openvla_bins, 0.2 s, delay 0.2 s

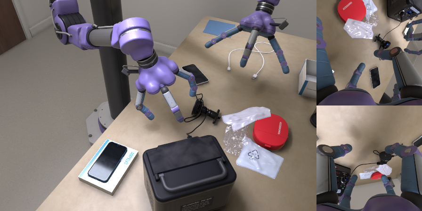R 44 -7 892, 39 65 66, 87 -49 -4, 133, tips 0 -79 179, 74 0 179, 0 74 179, -73 0 179. L 313 -160 1001, -33 93 17, -30 7 -95, 46, tips 0 33 179, 146 0 157, 0 -33 179, -146 0 157. Camera 736, 0 -71 -70

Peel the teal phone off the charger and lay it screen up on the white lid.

156 121 139 127 131 124 165 128 133 128 128 128 128 128 128 128 128 128 128 128 128 128 128 128 128 59 128 128 128 128 128 128 128 128 128 128 128 128
